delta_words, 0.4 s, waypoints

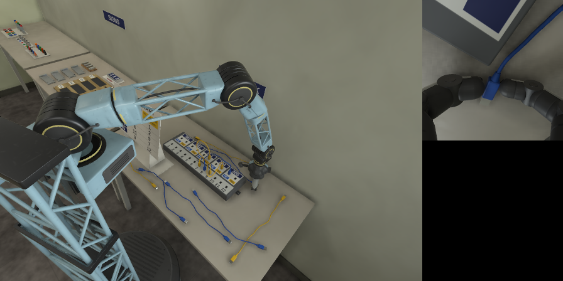R 301 1047 775, 2 100 0, 23 0 97, 16, tips 0 -21 157, 30 125 156, 0 18 160, -30 124 157. Base. Camera 1050, 4 69 73, 100 -6 0

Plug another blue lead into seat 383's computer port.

R down 1 away 1 tipaway 0 close 16t500502500i500495504m500495499r500497503 B500500500
